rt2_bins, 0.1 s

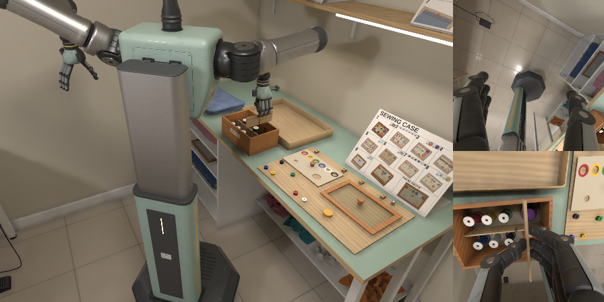R 488 -256 185, -6 -6 -100, -68 -72 8, 0, tips 0 -10 145, 23 7 146, 0 6 147, -23 6 146. L 198 527 369, 1 0 -100, 90 -43 1, 126, tips 0 76 145, 23 -74 147, 0 -74 147, -23 -74 147. Base. Camera -931 -437 917, 80 20 -56, 26 -97 2

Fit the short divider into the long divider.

0 130 133 126 128 128 128 255 128 128 128 128 128 128 128 128 128 128 128 128 128 128 128 128 128 128 0 128 128 128 128 128 128 128 128 128 128 128 128 128 128 128
